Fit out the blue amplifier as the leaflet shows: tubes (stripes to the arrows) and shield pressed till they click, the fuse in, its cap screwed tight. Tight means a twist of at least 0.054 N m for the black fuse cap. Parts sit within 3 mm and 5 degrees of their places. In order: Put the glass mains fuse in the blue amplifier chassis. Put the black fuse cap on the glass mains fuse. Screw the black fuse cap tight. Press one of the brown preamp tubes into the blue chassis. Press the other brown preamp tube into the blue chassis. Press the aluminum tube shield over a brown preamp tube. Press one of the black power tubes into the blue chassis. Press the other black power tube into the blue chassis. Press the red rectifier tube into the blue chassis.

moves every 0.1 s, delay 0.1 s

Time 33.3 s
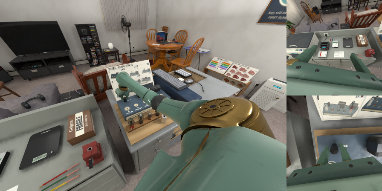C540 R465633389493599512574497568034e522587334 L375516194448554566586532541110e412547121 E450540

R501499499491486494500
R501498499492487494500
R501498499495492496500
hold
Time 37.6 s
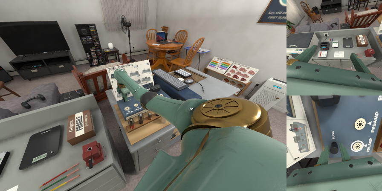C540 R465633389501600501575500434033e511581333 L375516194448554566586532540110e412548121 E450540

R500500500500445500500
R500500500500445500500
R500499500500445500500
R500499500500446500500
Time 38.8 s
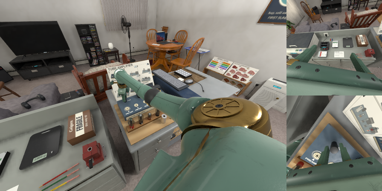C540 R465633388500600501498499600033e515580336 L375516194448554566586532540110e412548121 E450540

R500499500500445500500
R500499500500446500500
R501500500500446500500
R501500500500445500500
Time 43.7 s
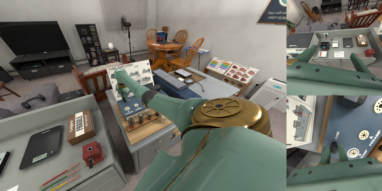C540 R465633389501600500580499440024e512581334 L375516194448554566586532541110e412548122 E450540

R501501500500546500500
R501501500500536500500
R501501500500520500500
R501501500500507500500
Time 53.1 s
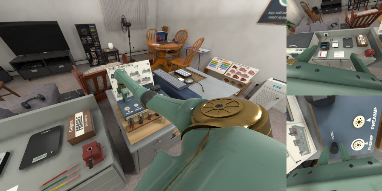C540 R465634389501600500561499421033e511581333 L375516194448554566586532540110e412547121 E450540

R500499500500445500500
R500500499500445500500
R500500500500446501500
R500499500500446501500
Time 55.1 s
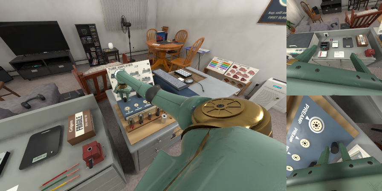C540 R466633388500600499400500494033e517578337 L375516194448554566586532540110e412547121 E450540

R500500500500446500500
R500499500500445501500
R501499501500450501500
R501500500500459500500
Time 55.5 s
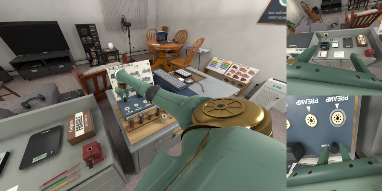C540 R466633388501600499428500431033e517577338 L375516194448554566586532540110e412547121 E450540

R500500500500472500500
R500500500500487500500
hold
hold
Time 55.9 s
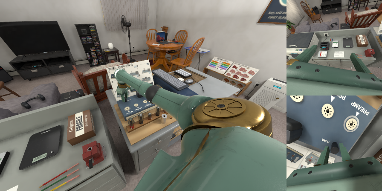C540 R466634388501600499464500407033e517577338 L375516194448554566586532540110e412547121 E450540

R500499500500500500483
hold
hold
hold
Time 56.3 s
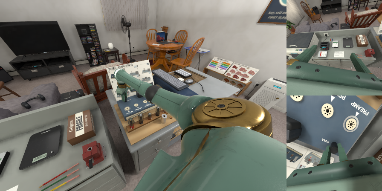C540 R465633388501600499464499407023e516577338 L375516194448554566586532541110e412547122 E450540

R501500501501503500500
R501500501501514500492
R502500501500527500500
R502500500500540500500
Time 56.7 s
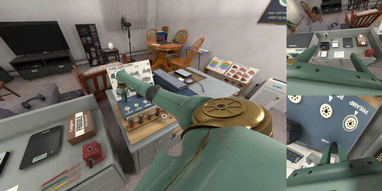C540 R465634388501600499452500412023e516577338 L375516194448554566586532540110e412547121 E450540

R502500500501549499500
R501500500500552499500
R501500500500553499500
R502500500500554499500
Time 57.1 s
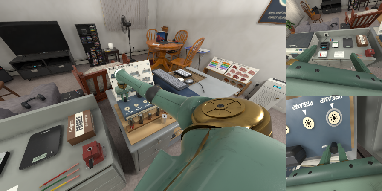C540 R465634388500600499407500464023e516578337 L375516194448554566586532540110e412547121 E450540

R502500500500553499500e500499500
R502500500500553498500
R502500500500553498500
R501500500500553498500
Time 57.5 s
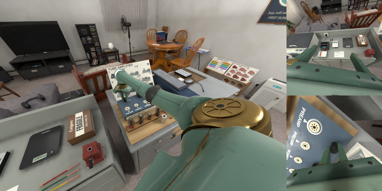C540 R465634388500600500405500532023e516578337 L375516194448554566586532540110e412548121 E450540

R501500500500553499500
R501500500500553499500
R501500500500553499500
R501500500500553499500
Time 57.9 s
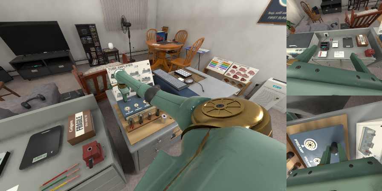C540 R465634388501600500464501593023e515579336 L375516194448554566586532540110e412548121 E450540

R501500500500553500500
R501500500500553500500
R501500500500553499500
R501500500500553499500
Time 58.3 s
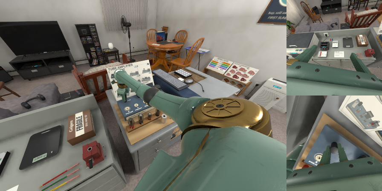C540 R465634388501600499541500591023e513579335 L375516194448554566586532540110e412548121 E450540

R501500500500553500500
R501500500500552500500e500500500
R501500500500552499500
R501500500500553499500
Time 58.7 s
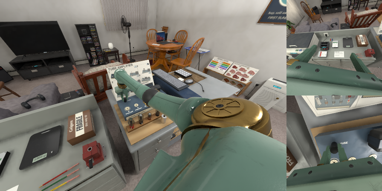C540 R465634388501600499589500546023e513580335 L375516194448554566586532540110e412548121 E450540

R501500500500553499500
R501500500500553499500
R501501500500554499500
R501501500501554499500
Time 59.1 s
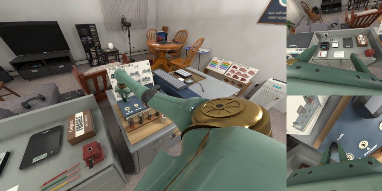C540 R465634388500600498596499471024e512580334 L375516194448554566586532540110e412548121 E450540

R501501500500552499500
R501500499500545499500
R500500499500536499500
R500500499500521499500
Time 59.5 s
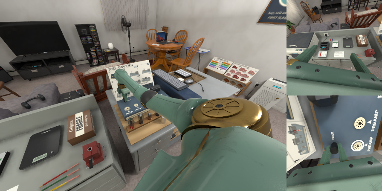C540 R465634389500600499546499411024e510582332 L375516194448554566586532540110e412548121 E450540

hold
hold
R500500500500501500500
hold
R500500500500501500517
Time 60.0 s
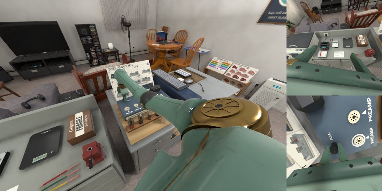C540 R465634389500600499535499406023e510582332 L375516194448554566586532540110e412548121 E450540

hold
hold
hold
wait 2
R501495499500499500500
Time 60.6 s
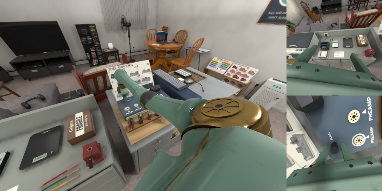C540 R465634389501600499534499406040e510582332 L375516194448554566586532540110e412548121 E450540

R502488499e504501502
R505479499501497499500
R509473498502494498500
R519473495503491498500
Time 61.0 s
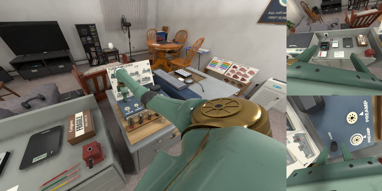C540 R466629388501600500536500407040e511582333 L375516194448554566586532540110e412548121 E450540

R528477492504490497500
R535486490504490496500
R538493491504490497500e526524492
R536495493505491497503e559506513
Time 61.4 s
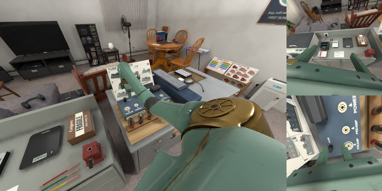C540 R476620385504600507549504413040e516591329 L375516194448554566586532540110e412548121 E450540

R534498492503492496500e577486527
R534502489500493496500e567481521
R532502489500493497500e552486510
R536500489502492497500e553484505
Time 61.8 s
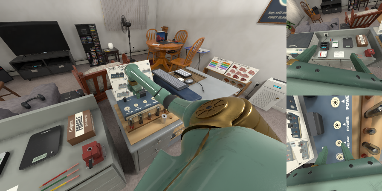C540 R492619381508599513561506421043e547588336 L375516194448554566586532540110e412547121 E450540

R546500488503490496500e563476502
R552501486503488495500e565474496
R553502485503487495500e560477489
R551505485503488494500e554480484
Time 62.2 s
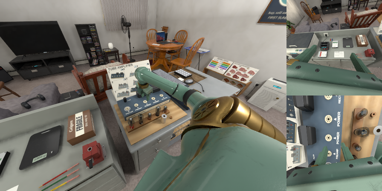C540 R511620376511597520573506432043e573579335 L375516194448554566586532540110e411548121 E450540

R549508485503488494500e548484479
R546512487503488494500e540496473
R545515488503489494500e533510466
R539517491503491494500
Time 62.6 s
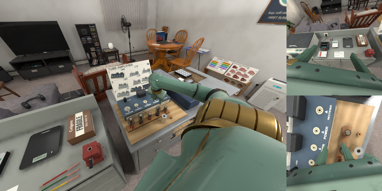C540 R529623370514595526583503444043e588576327 L375516194448554566586532540110e412548121 E450540

R531518495502494495500
R520516499501496496500
R511512502
R504506502
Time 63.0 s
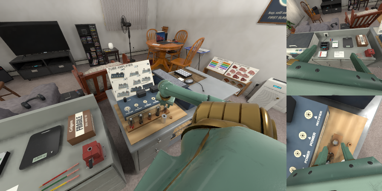C540 R543630368517594531588499453043e595583314 L375516194448554566586532540110e412547121 E450540

hold
R501500500
hold
hold
